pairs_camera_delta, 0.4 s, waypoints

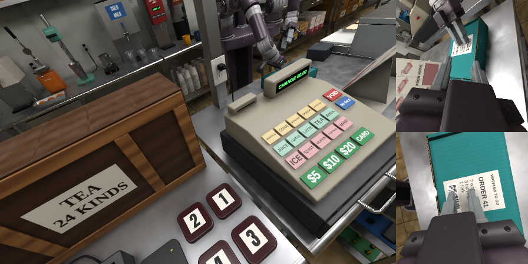R 483 -352 949, 70 32 64, 41 55 -73, 26. L 531 -531 995, -30 92 -25, -9 23 97, 40. Base. Camera 579, -22 -71 -66

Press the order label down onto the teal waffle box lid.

R: position x=-17 y=-20 z=-25 grip=+4 | L: position x=+0 y=+0 z=+0 | base forward=+0 left=+0 turn_left=+0.0
